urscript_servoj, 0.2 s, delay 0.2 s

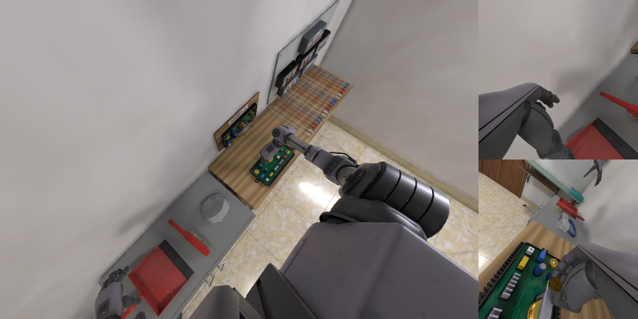R joints -7 34 76 73 -74 -100, 300 -416 899, 0 -1 -100, 18 98 -1, 17, tips 12 29 124, 22 63 125, 5 59 125, -11 40 64, -27 38 58. L joints -36 46 131 16 -51 25, 345 373 1115, 6 7 -100, -98 17 -4, 96, tips 15 12 123, 26 -105 124, 5 -106 125, -16 -106 122, -40 -102 103. Torso joints 718. Base. Camera 197 -42 1805, 24 -27 -93, -75 -66 0
servoj([-0.1200, 0.5885, 1.3243, 1.2827, -1.2921, -1.7371]) # right
rq_move(209) # right
set_thumb([0.012, 0.029, 0.124]) # right
set_index([0.022, 0.063, 0.125]) # right
set_middle([0.005, 0.059, 0.125]) # right
set_ring([-0.011, 0.040, 0.064]) # right
set_little([-0.027, 0.038, 0.058]) # right
servoj([-0.6201, 0.8051, 2.2901, 0.2837, -0.8859, 0.4375]) # left
rq_move(0) # left
set_thumb([0.015, 0.012, 0.123]) # left
set_index([0.026, -0.105, 0.124]) # left
set_middle([0.005, -0.106, 0.125]) # left
set_ring([-0.016, -0.106, 0.122]) # left
set_little([-0.040, -0.102, 0.103]) # left
set_torso([0.718])
set_base([0.000, 0.000, 0.0000])

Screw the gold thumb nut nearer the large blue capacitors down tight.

servoj([-0.4179, 0.5717, 1.5906, 1.0530, -0.6467, -0.8009]) # right
rq_move(252) # right
set_thumb([0.016, 0.043, 0.120]) # right
set_index([0.021, 0.055, 0.123]) # right
set_middle([0.005, 0.054, 0.123]) # right
set_ring([-0.011, 0.040, 0.060]) # right
set_little([-0.027, 0.038, 0.055]) # right
servoj([-0.6255, 0.8107, 2.2902, 0.2787, -0.8817, 0.4445]) # left
set_base([0.000, 0.000, 0.0001])
